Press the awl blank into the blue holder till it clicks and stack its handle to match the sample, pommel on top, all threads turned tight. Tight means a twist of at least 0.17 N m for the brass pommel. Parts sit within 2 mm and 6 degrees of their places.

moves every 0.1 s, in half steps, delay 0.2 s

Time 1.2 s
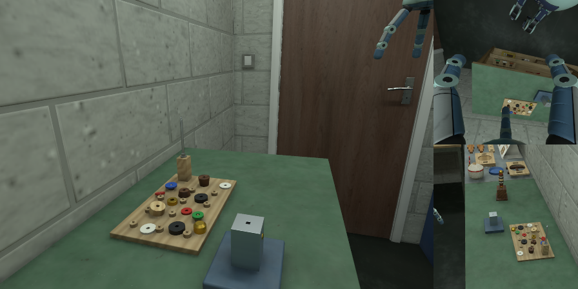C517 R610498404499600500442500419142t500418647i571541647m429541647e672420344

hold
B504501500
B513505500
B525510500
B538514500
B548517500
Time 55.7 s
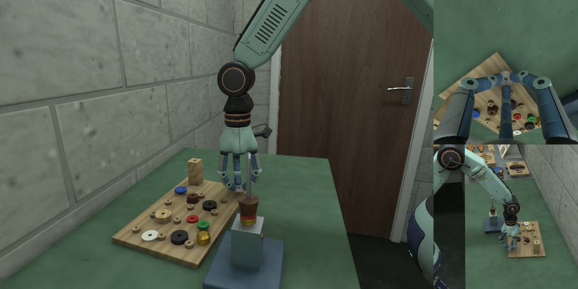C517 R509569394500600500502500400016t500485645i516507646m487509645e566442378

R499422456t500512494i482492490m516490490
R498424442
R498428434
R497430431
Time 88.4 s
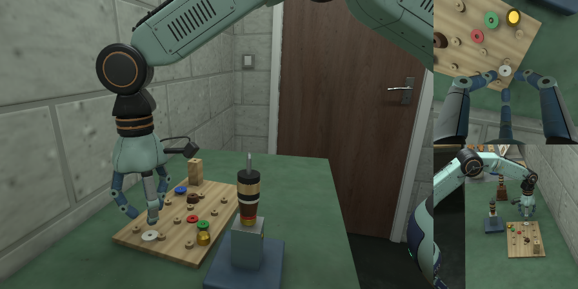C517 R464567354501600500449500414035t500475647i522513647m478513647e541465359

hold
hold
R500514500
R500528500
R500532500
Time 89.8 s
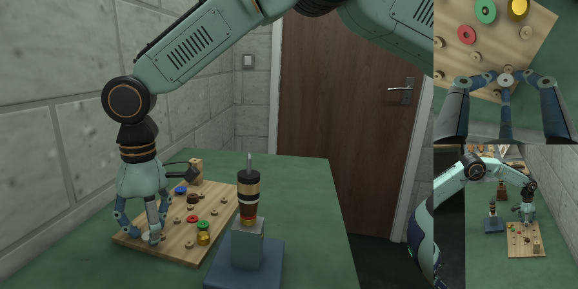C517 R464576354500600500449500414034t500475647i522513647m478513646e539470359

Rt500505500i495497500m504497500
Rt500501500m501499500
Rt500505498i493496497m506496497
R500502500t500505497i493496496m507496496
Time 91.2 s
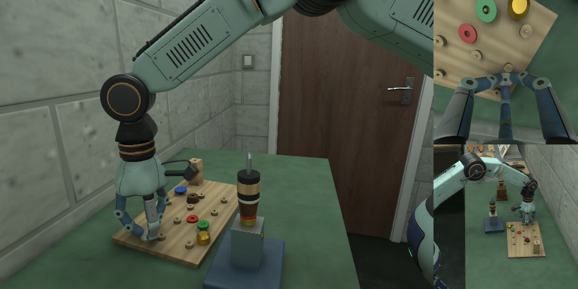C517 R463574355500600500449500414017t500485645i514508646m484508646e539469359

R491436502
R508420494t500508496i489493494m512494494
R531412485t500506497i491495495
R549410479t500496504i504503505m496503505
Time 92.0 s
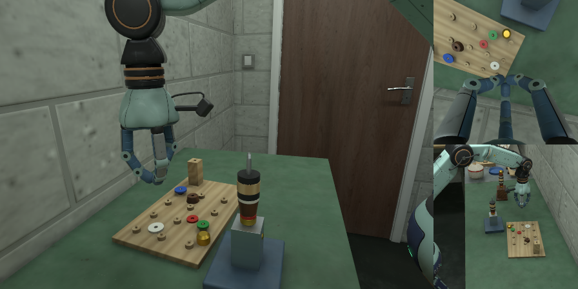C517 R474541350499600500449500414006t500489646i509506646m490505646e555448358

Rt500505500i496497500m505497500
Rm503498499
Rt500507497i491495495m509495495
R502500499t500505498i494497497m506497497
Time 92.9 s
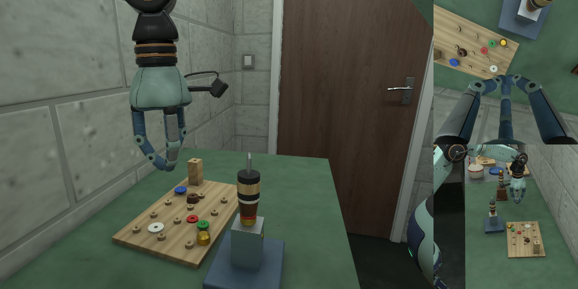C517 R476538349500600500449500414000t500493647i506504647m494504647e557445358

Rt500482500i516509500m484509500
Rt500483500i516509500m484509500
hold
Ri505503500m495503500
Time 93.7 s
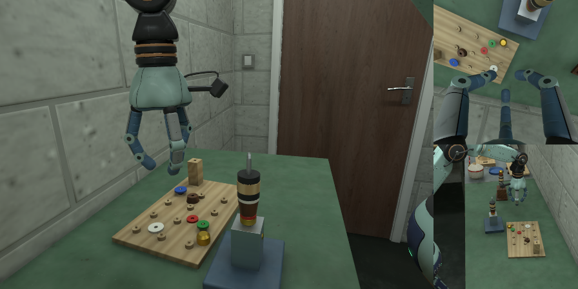C517 R476538349500600500449500414038t500473647i523513646m477513646e557445358

R480500520500466500500t500505499i493496498m506497498
R480500522500466500500t500498501i501501501m499501501
R482500522500466500500t500498501
R481500524500466500500
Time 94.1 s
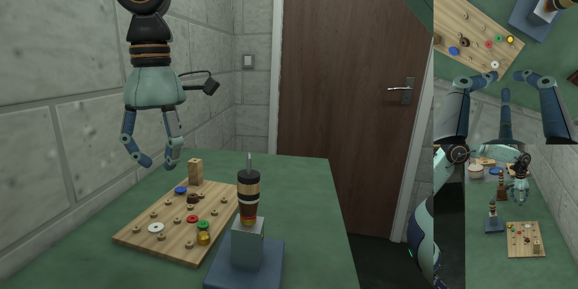C517 R472538353500600500470500405029t500477646i519511645m481511645e555448359

R480504522500466502500
R480510522500466502500
R480526522500466500500
R482542520500468500500
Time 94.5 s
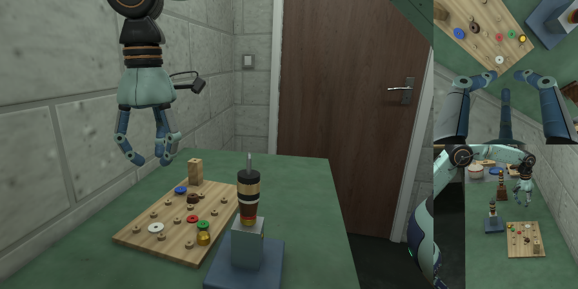C517 R468539358500600500496500400034t500475647i522512646m478512646e552451361

R486568513500478500500
R494586507
R498586501
R500576500501500502500
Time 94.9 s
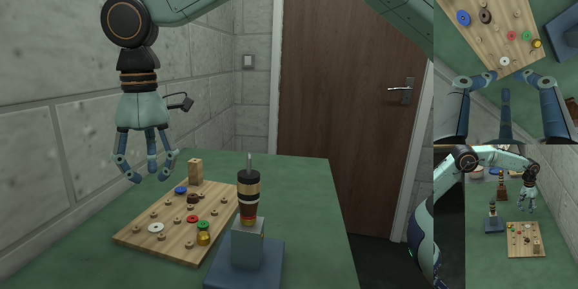C517 R465554361501600500512500401034t500475647i522513646m478512646e546459362

R500560500
R500542500
R500524500
hold
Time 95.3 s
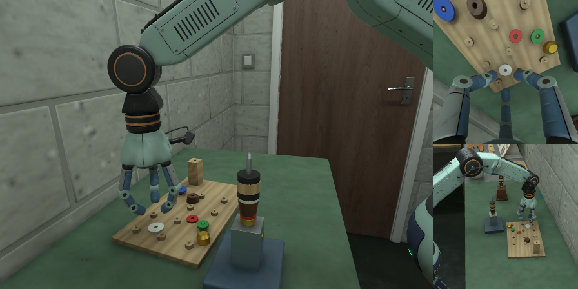C517 R465567361500600500512500401034t500475647i522513646m478512646e542464362

hold
hold
R500512500
R500526500
R500532500
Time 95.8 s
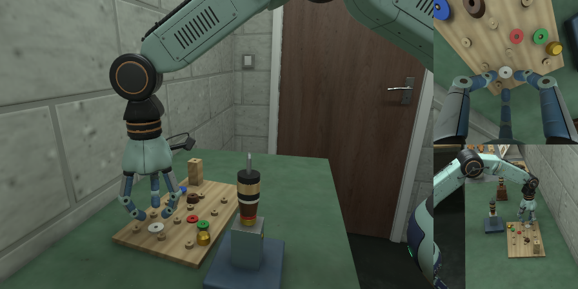C517 R465568361500600500512500401034t500475647i522513646m478512646e542464362

R500528500
R500520500
R500514500
hold
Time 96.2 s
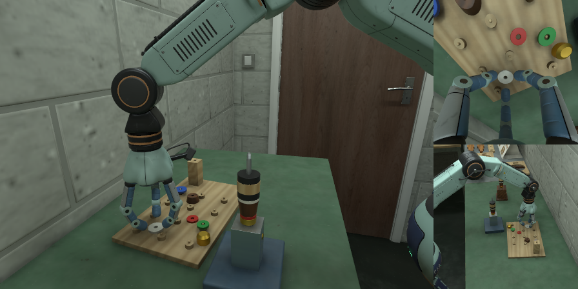C517 R465575361500600500512500401034t500475647i522513646m478512646e540467362

R500502500
Rt500506500i496498500m504498500
hold
Rt500506500i496498500m504498500
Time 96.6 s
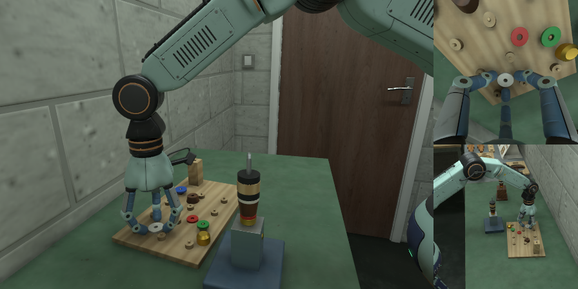C517 R465576361500600500512500401034t500475647i522513646m478512646e540468362

Rt500506500i496497500m504498500
Rt500503500i496497500m502499500
Rt500503498i497498498m503498498
Rt500506497i493496496m507495496
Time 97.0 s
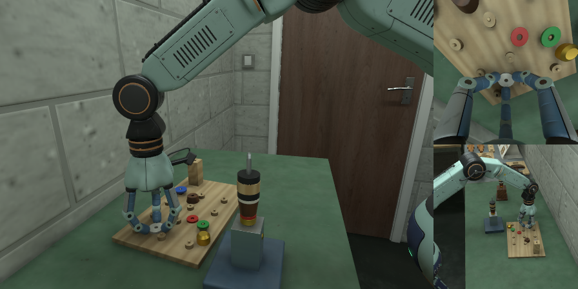C517 R465576361500600500512500401024t500482648i517510647m482511647e540468362

hold
Rt500506498i494496497m507496497
Ri493496497m507496497
Rt500505498i492496497m508495497
Rt500506498i491495496m509495496
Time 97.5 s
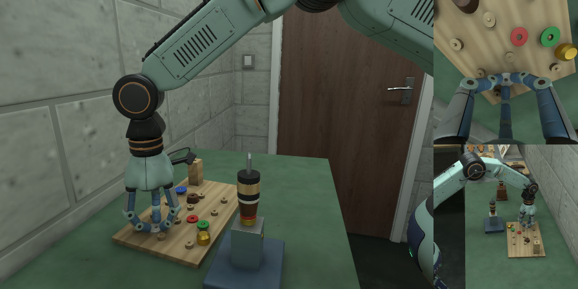C517 R465576361500600500512500401017t500486645i515508645m485509645e540468362

R500498500t500507497i489494495m510494495
R500494500i488494494m511494494
R500482500t500508496i487494494m512493494
R500468500t500509495i486493493m513492493
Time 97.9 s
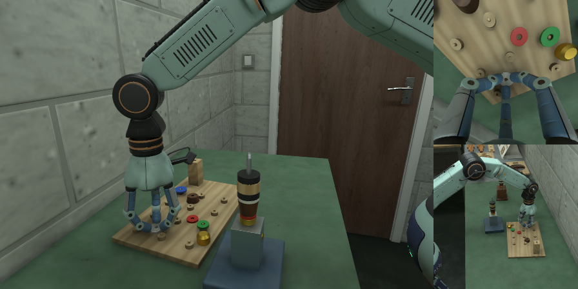C517 R465575361500600500512500401016t500486646i516508646m485509645e540467362

R503452497t500510495i485493492m514492492
R510436494t500511494i484492491m515491491
R522422485
R535414478t500513493i482491489m517490490
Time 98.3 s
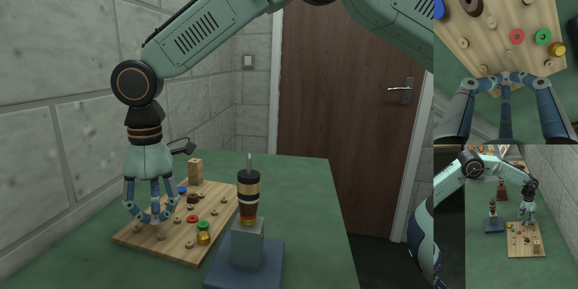C517 R466567360500600500512500401016t500486646i516507646m486509646e544462362

R544416472
R549416469
R552418468
R554418466
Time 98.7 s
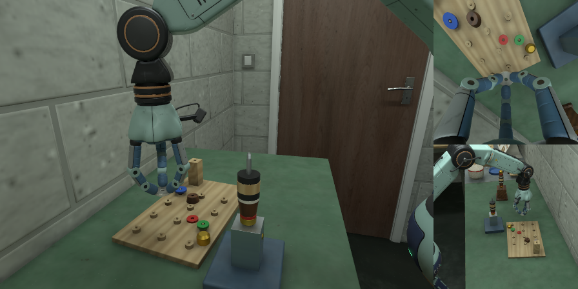C517 R474548355499600500512501401016t500486646i516507646m486509646e555448360

R557420463
R559424464
R564434459
R569444456
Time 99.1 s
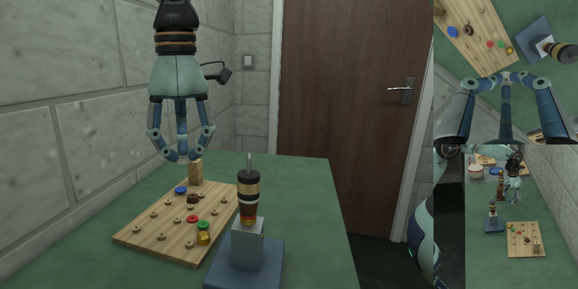C517 R486531348499600500512501401016t500486646i516507646m486509646e570436358

R567462457
R562478460
R550492467
R537500476
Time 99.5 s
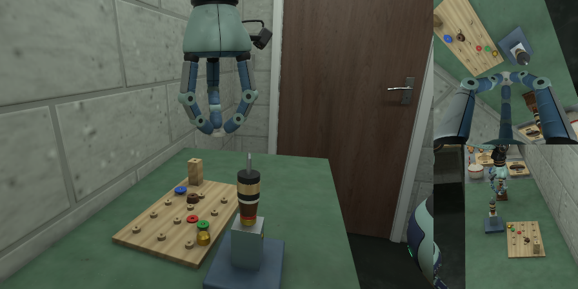C517 R501520338499600500512501401016t500486646i516507646m486509646e583428357

R520502487
hold
hold
hold
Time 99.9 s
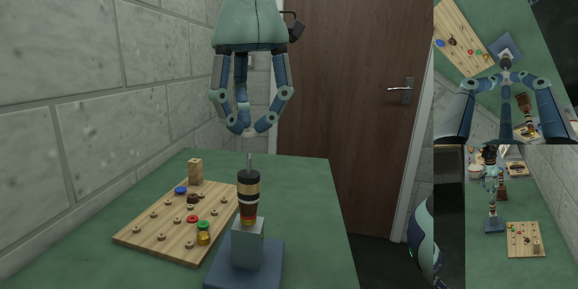C517 R507519334499600500512500401016t500486646i516507646m486509646e587427357

R503518505
R504534509
R502532507
R501522502
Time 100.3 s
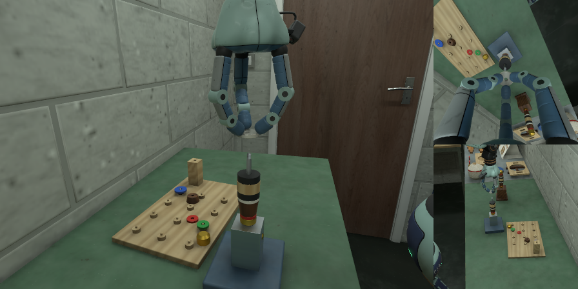C517 R508522335500600500512500401016t500486646i516507646m486509646e586427357

R500518500
R500518500
R500526500
R500530500
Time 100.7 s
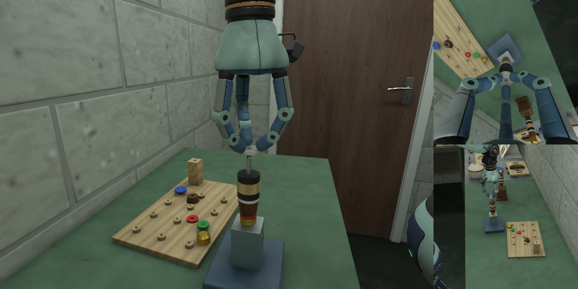C517 R508527335500600500512500401016t500486646i516507646m486509646e584428357

R500528500
R500522500t500512494i482491490m516490490
R500512500t500507496i487494493m511493493
R500504500t500498499i497500498m502498498
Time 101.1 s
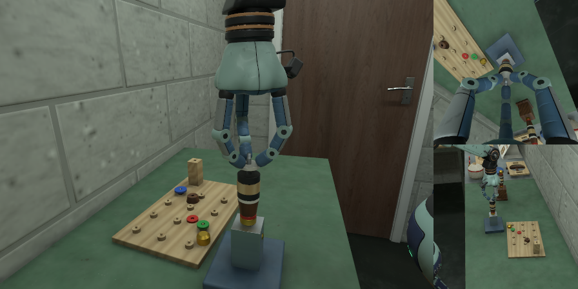C517 R508533335500600500512500401016t500486646i516508646m486509646e582429356

Rt500492501i504504501m495502501
Rt500490502i505505501m494503502
Rm493504502
Rt500497501m497502501
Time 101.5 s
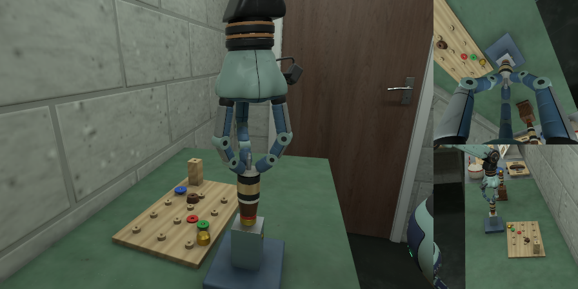C517 R508534335500600500512500401021t500481646i516509646m484509645e582429356

Ri501500500m499501500
hold
hold
R500480500
R500460502
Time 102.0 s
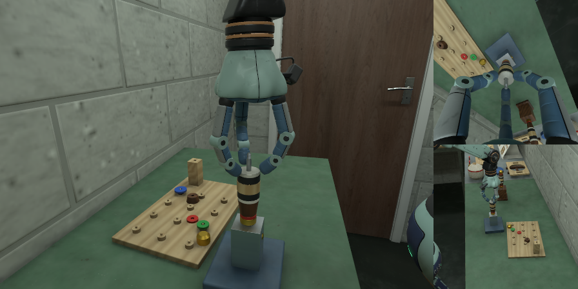C517 R508534335500600500512500401031t500476647i520512647m480512647e582429356

R495448511
R487446526t500498500i502501500m498501500
R475464549
R465490572
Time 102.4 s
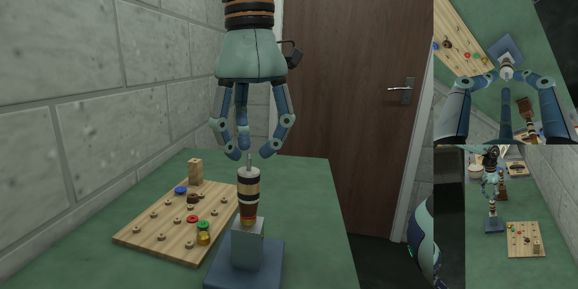C517 R507525337500600500512500401031t500476647i520512647m480512647e585427357

R461516581
R459536578500502500500
R460552574
R465560572502502500500
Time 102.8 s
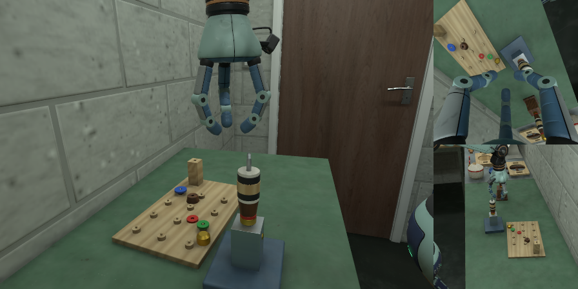C517 R500525352500600500512500401035t500474647i522513647m478513647e579430361

R466562570
R466566568
R467568566500502502500
R467568564
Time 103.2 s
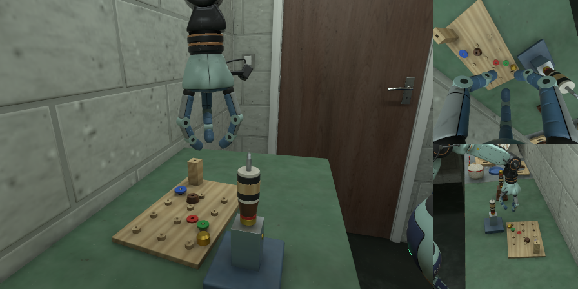C517 R492538368500600500511500401035t500474647i522513647m478513647e568437366

R468570562502502500500
R471574557502502500500
R478570546
R484564531
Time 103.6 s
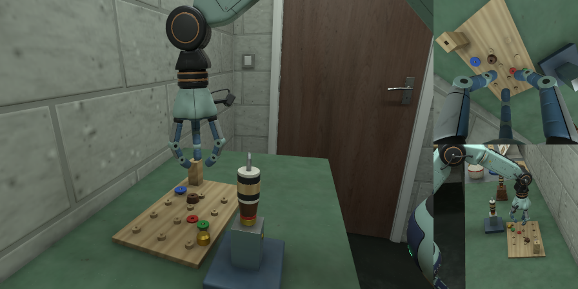C517 R485553382501600500509500400035t500474647i522513647m478513647e557447373

R491554518
R497540505
R500522500
hold
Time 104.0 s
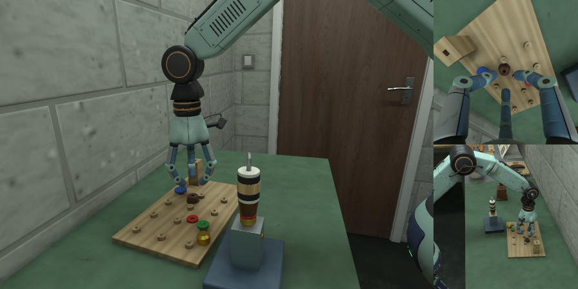C517 R481566388500600500509500400035t500474647i522513647m478513647e552454375

hold
hold
R498512500
R498526500
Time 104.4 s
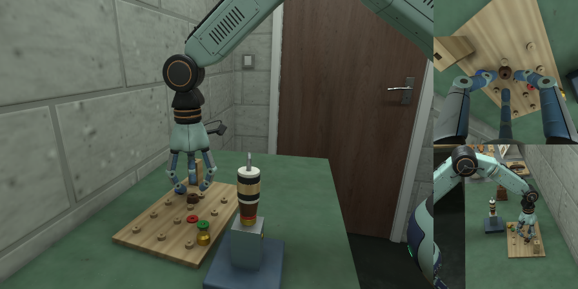C517 R482568388500600500509500400035t500474647i522513647m478513647e551454375

R500530502
R501528502
R500522500
R500516498
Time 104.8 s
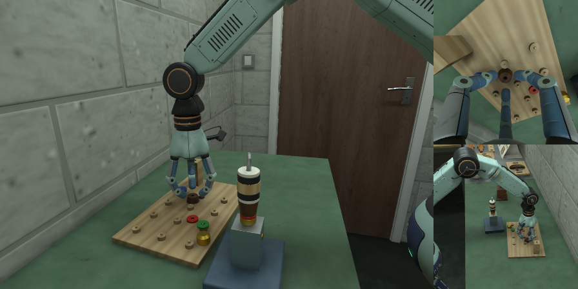C517 R481573388500600500509500400035t500474647i522513647m478513647e549457376

hold
hold
Rt500506500i495498500m505497500
hold
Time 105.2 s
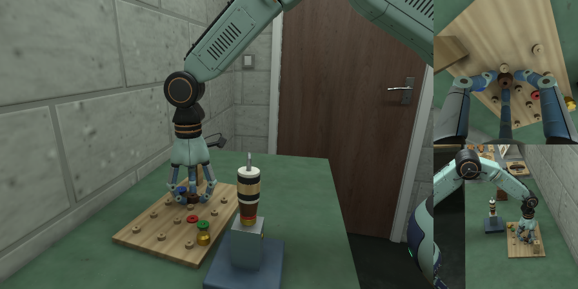C517 R481576388500600500509500400035t500474647i522513647m478513647e548458376

Rt500506500i495497500m505497500
Rt500507500i495497500m505497500
Rt500504500i495497500m503498500
Rt500504498i496497498m505497498
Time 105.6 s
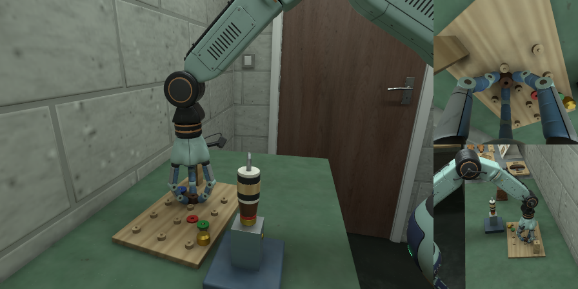C517 R481576388500600500509500400025t500480647i518511647m482510647e548458376

Rt500507496i492495495m509495495
Rt500510495i488493493m513493493
Rm512493494
Ri489494494
Rt500509496
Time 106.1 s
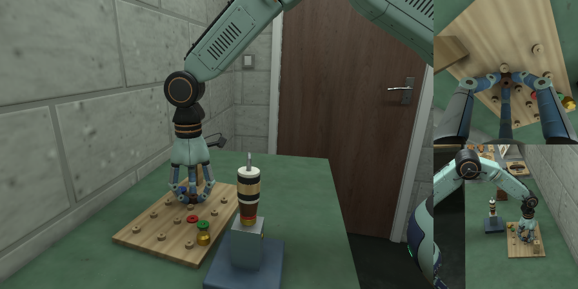C517 R481576388500600500509500400022t500482647i517510647m484510647e548458376

hold
hold
R500496502
R500492502
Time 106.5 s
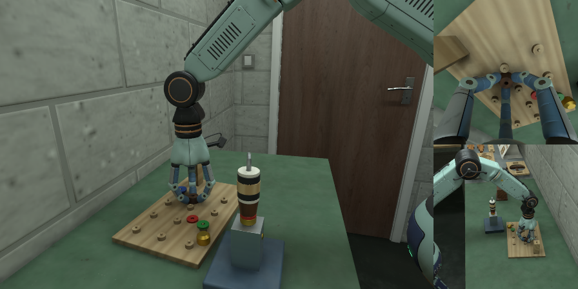C517 R481576388500600500509500400022t500482647i516510646m484510647e548458376

R500482500
R500470498
R503454495
R505440489
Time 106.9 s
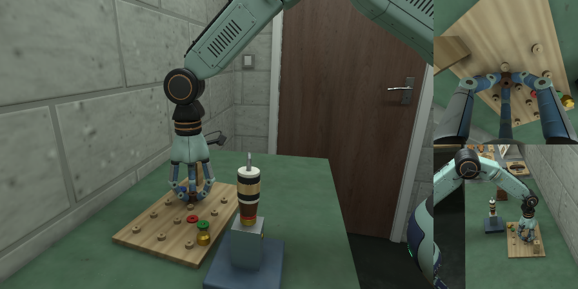C517 R481573388500600500509500400021t500482647i516510646m484510647e550456376

R512430476
R518424461
R524424448
R528428441
